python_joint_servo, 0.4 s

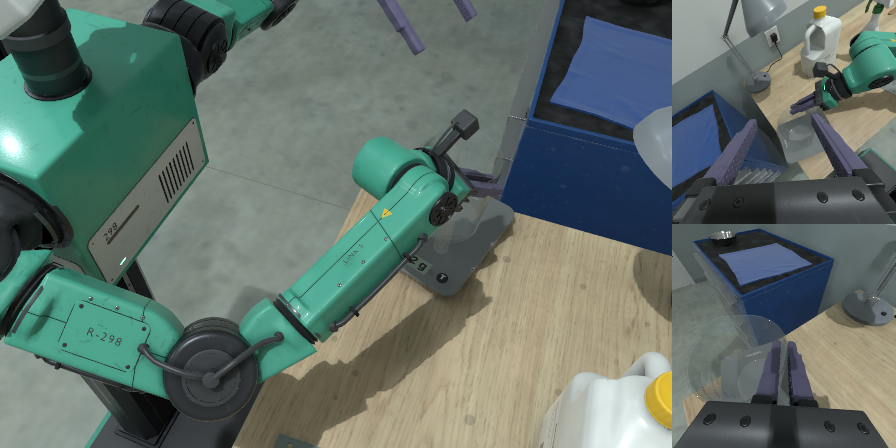R joints 63 -2 -59 75 -137 54 17, 510 248 146, 50 66 -56, 76 -64 -8, 9. L joints -14 70 64 114 -80 92 -21, 393 318 332, 71 -31 -63, -51 -84 -16, 80. Torso joints 787. Camera 512 -356 755, -23 58 -78, 93 37 0
right.servo_j([1.092, -0.032, -1.033, 1.309, -2.383, 0.950, 0.293])
right.gripper.move(0.009)
left.servo_j([-0.247, 1.223, 1.122, 1.987, -1.399, 1.598, -0.368])
left.gripper.move(0.080)
torso.move(0.787)

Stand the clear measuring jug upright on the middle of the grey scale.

right.servo_j([1.092, -0.032, -1.033, 1.307, -2.382, 0.948, 0.291])
right.gripper.move(0.032)
